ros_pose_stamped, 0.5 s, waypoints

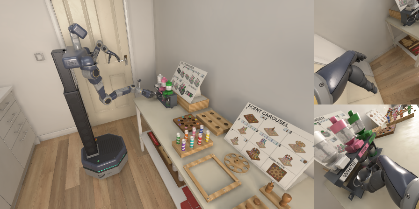R 640 -123 64, 90 15 -42, 16 -99 0, 32, tips 14 15 124, 15 78 126, 6 45 62, -10 43 55, -22 42 51. L 352 368 325, 0 0 -100, -100 0 0, 96, tips 15 12 123, 21 -106 124, 4 -106 125, -13 -107 122, -28 -104 102. Base. Camera 86 -1486 803, 33 79 -51, 91 -41 -4
right_pose: {position: {x: 0.6405, y: -0.1233, z: 0.0640}, orientation: {x: -0.839, y: -0.069, z: -0.538, w: 0.046}}
right_gripper: {position: 0.0317}
right_thumb: {thumb_x: 0.0142, thumb_y: 0.0149, thumb_z: 0.1241}
right_index: {index_x: 0.0145, index_y: 0.0783, index_z: 0.1255}
right_middle: {middle_x: 0.0063, middle_y: 0.0447, middle_z: 0.0623}
right_ring: {ring_x: -0.0101, ring_y: 0.0434, ring_z: 0.0555}
right_little: {little_x: -0.0221, little_y: 0.0421, little_z: 0.0509}
left_pose: {position: {x: 0.3520, y: 0.3685, z: 0.3251}, orientation: {x: 0.707, y: -0.707, z: 0.000, w: 0.001}}
left_gripper: {position: 0.0960}
left_thumb: {thumb_x: 0.0150, thumb_y: 0.0120, thumb_z: 0.1231}
left_index: {index_x: 0.0211, index_y: -0.1057, index_z: 0.1242}
left_middle: {middle_x: 0.0040, middle_y: -0.1062, middle_z: 0.1253}
left_ring: {ring_x: -0.0126, ring_y: -0.1069, ring_z: 0.1215}
left_little: {little_x: -0.0282, little_y: -0.1044, little_z: 0.1022}
base: {forward: 0.0000, left: 0.0000, turn_left: 0.000}

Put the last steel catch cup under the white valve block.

right_pose: {position: {x: 0.6935, y: -0.1147, z: 0.0607}, orientation: {x: -0.840, y: -0.070, z: -0.536, w: 0.044}}
right_gripper: {position: 0.0164}
right_thumb: {thumb_x: 0.0160, thumb_y: 0.0288, thumb_z: 0.1223}
right_index: {index_x: 0.0160, index_y: 0.0644, index_z: 0.1236}
right_middle: {middle_x: 0.0063, middle_y: 0.0447, middle_z: 0.0622}
right_ring: {ring_x: -0.0102, ring_y: 0.0437, ring_z: 0.0552}
right_little: {little_x: -0.0217, little_y: 0.0422, little_z: 0.0510}
left_pose: {position: {x: 0.3522, y: 0.3683, z: 0.3251}, orientation: {x: 0.707, y: -0.707, z: 0.000, w: 0.001}}
base: {forward: -0.0001, left: 0.0003, turn_left: 0.000}
